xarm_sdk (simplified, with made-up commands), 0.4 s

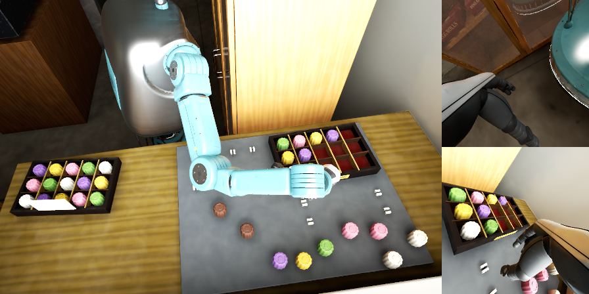R 292 -662 919, 2 0 -100, 98 21 2, 29, tips 15 17 124, 15 77 126, 6 43 74. L 40 350 362, -34 0 -94, -94 0 34, 96, tips 15 12 123, 21 -106 124, 4 -106 125. Base. Camera -64 -896 1642, 20 55 -81, 91 -42 -6
right.set_servo_cartesian([291.7, -662.3, 919.4, 179.0, 0.4, 101.9])
right.set_gripper_position(254)
right.move_thumb(14.7, 16.6, 124.4)
right.move_index(15.2, 77.1, 125.8)
right.move_middle(6.5, 43.4, 73.8)
left.set_servo_cartesian([40.2, 349.9, 362.1, 160.1, 0.1, -89.8])
left.set_gripper_position(850)
left.move_thumb(15.2, 12.0, 123.1)
left.move_index(21.2, -105.7, 124.2)
left.move_middle(4.1, -106.2, 125.3)
base.move(0.0, 0.0, 0.0)

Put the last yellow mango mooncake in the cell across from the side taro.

right.set_servo_cartesian([218.4, -740.9, 909.5, 180.1, 0.2, 90.5])
right.set_gripper_position(252)
right.move_thumb(14.7, 17.2, 124.4)
right.move_index(15.2, 77.2, 125.8)
right.move_middle(6.5, 43.4, 74.0)
left.set_servo_cartesian([40.2, 349.9, 362.0, 160.0, 0.1, -89.8])
base.move(-0.1, 0.2, 0.0)
